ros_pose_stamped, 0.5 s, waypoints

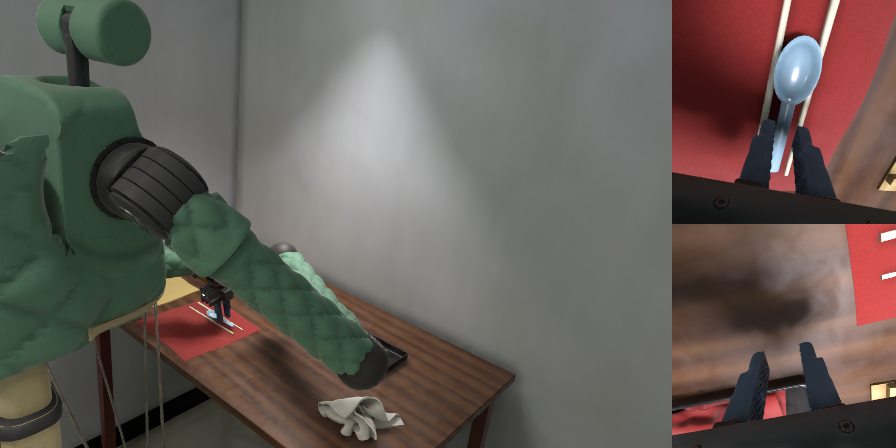R 601 -18 72, -1 0 -100, -1 100 0, 29. L 538 159 35, 18 0 -98, 98 1 18, 18. Base. Camera -443 -1088 957, 71 60 -35, 67 -74 9
right_pose: {position: {x: 0.6014, y: -0.0182, z: 0.0724}, orientation: {x: 0.005, y: -1.000, z: 0.001, w: 0.003}}
right_gripper: {position: 0.0292}
left_pose: {position: {x: 0.5379, y: 0.1593, z: 0.0347}, orientation: {x: 0.699, y: 0.709, z: 0.062, w: 0.063}}
left_gripper: {position: 0.0178}
base: {forward: 0.0000, left: 0.0000, turn_left: 0.000}

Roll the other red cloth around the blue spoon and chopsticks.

right_pose: {position: {x: 0.6018, y: -0.0078, z: 0.0712}, orientation: {x: 0.005, y: -1.000, z: 0.001, w: 0.003}}
left_pose: {position: {x: 0.5391, y: 0.1722, z: 0.0624}, orientation: {x: 0.633, y: 0.770, z: 0.050, w: 0.058}}
left_gripper: {position: 0.0208}
base: {forward: 0.0001, left: 0.0000, turn_left: 0.000}
